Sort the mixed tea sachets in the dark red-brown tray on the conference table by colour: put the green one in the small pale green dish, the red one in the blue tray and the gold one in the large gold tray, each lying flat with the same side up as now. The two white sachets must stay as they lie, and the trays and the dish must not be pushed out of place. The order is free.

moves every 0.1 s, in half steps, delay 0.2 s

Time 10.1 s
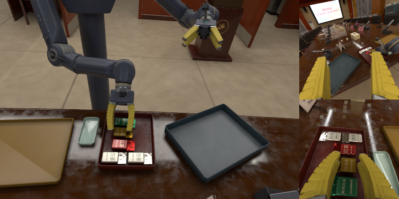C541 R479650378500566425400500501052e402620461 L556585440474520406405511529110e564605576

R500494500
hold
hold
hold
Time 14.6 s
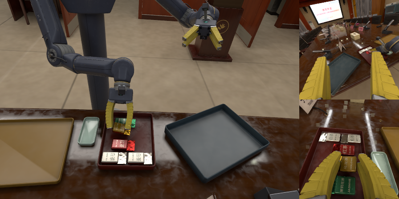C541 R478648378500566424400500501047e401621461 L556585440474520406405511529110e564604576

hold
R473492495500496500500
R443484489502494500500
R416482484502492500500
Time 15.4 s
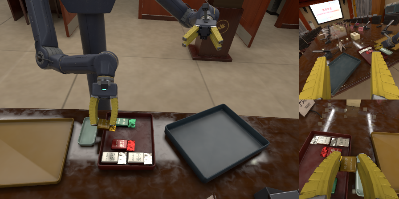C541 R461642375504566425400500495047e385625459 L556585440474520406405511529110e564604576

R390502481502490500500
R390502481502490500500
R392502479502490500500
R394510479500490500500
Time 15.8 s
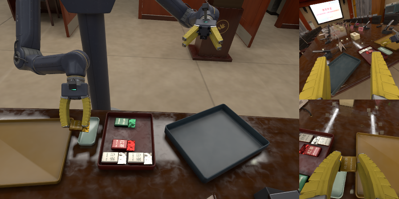C541 R436641371510567426401500487047e360627458 L556585440474520406405511529110e564604576

R402522481500490500500
R433538489502492500500
R467550494
R488548498
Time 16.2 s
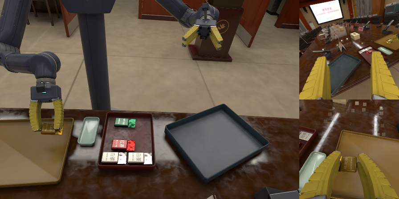C541 R413643367515567427402500479047e335623458 L556585440474520406405511529110e564604576

R496540499500500500514
R500524500
hold
hold
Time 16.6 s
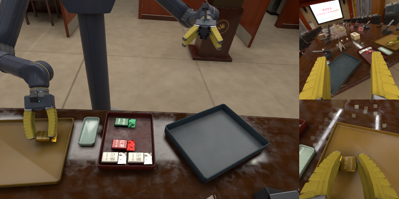C541 R409653366516568428402500478047e330623460 L555585440474520406405511529110e564604576

R500500502
hold
R500500500
R500494498
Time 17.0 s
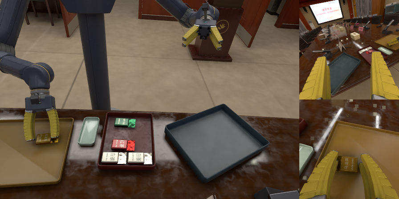C541 R409654366517568428403500478062e331623460 L556585440474520406405511529110e564604576

R500486500
R500466500e501498496
R500448500e502494492
R502440500e501490486
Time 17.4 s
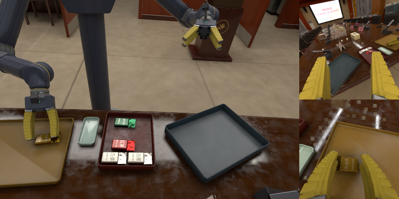C541 R409653366517568428403500478062e330623460 L556585440474520406405511529110e564604576

R500444500e501488484
R500466498
R500488498
hold
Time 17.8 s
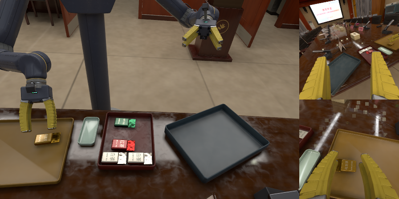C541 R409641367517568428403500478062e331621458 L556585440474520406405511529110e564604576

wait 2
L498498498498500502500
L493496493495502503500
L490494488493504505500e500506492
L487492485491504506500e498506489
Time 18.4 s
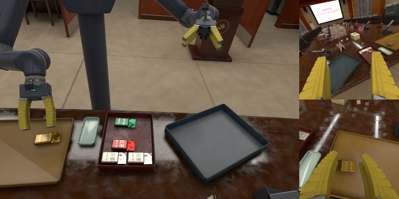C541 R409639366517568428403500478062e331621457 L555585440474519405405511529110e564604576

L483490480488504508500e495512485
L478488475486504511500e492518480
L479484471481502513500e490520476
L480482468479502514500e487524471
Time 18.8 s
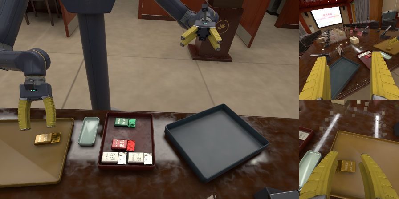C541 R409639366516568428403500478062e331621457 L552583436470512405405508531110e564606573

L481480464479502516500e486526467
L481480460478500520500e485526462
L484480456477496522500e484526458
L487482453479494522500e482528454
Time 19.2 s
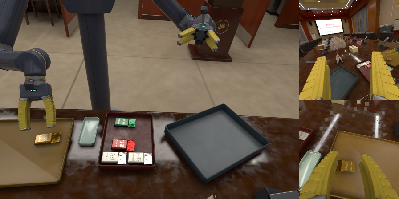C541 R409639366516568428402500478062e331621457 L548579429468494405405503532110e561611567

L490486447481490523500e482526448
L493492444485488526500e480524443
L494502438489486526500e479524441
L493510433493484525500
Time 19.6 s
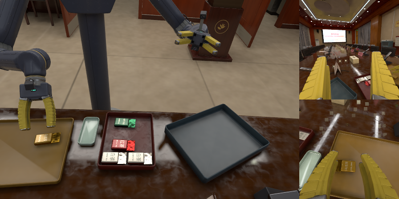C541 R409639366516568428402500478062e331621457 L545576419475474407404491528110e558616556

L489520429499484524500e480516433
L484530424506484524500e481512431
L476546416512482523500e480508425
L465554416519484518500e480504425
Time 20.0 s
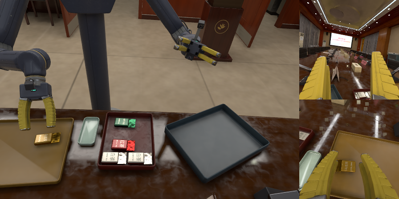C541 R409639366516568428402500478062e331621457 L543577404491466407405474519110e553621543

L458560421526486515500e482498425
L448566423530490512500e484494426
L436572429533494506500e484490426
L427574435536496501500e484486428
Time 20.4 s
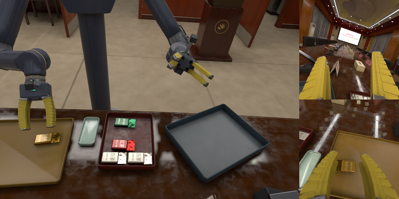C541 R409639366516568428402500478062e331621457 L536588386506478403409459504110e548623526

L422576442539500497500e484482428
L418574451542504496500e483480429
L415570463542506492500e484478434
L416568473541510488500e484476436
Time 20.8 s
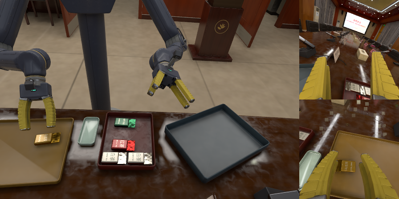C541 R409639366516568428402500478062e331621457 L520605371509504401409459490110e542621510

L420562480540512485500e485474440
L425558487538514483500e484474444
L430550495534514482500e486474448
L438544502532514484500
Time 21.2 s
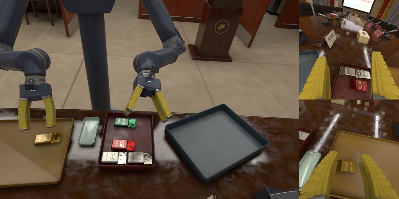C541 R409639366516568428402500478062e331621457 L502620365505532405405471485110e538617496

L446538506529514485500
L454534505525514485500
L462528507521514486500
L472522509518512489500
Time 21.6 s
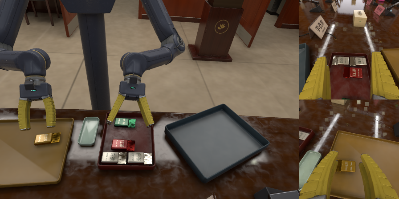C541 R409639366516568428402500478062e331621457 L488630365502553415401487490110e534612486

L478516508516508491500
L485510505512506492500
L489506502507504495500
L496504501
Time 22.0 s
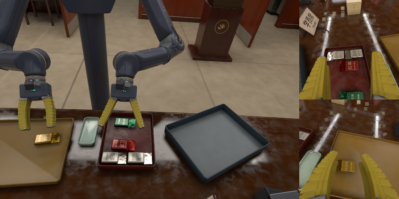C541 R409639366516568428402500478062e331621457 L481635367500564423400498498110e532609481

hold
hold
L500502500500500500460
L500510498500502500460
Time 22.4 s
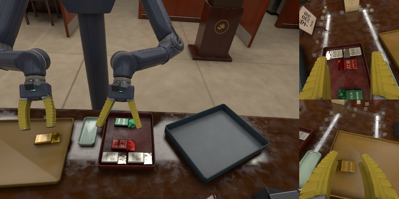C541 R409639366517568428403500478062e331621457 L480636367500566425400500499110e531608480

L501520494500502500460
L502524492
L501524494500500500462
L501524494
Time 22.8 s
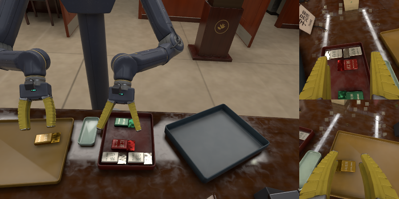C541 R409639366517568428403500478062e331621457 L480639366500566425400500500103e531608480

L501526494500502500500
L499524494
L501522494
L501514496
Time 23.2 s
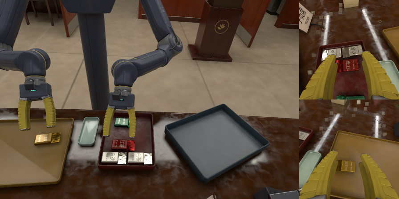C541 R409639366517568428403500478062e331621457 L480644365499566425400500501070e530609480

hold
hold
L500498500500500500494
hold
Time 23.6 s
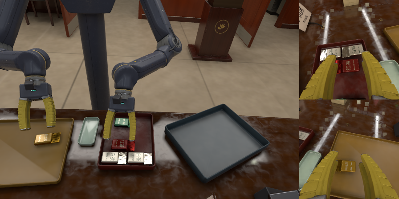C541 R409639366517568428403500478062e331621457 L480647364499566425400500501070e529610480

L500502500
L500518500
L500534500
L500536500
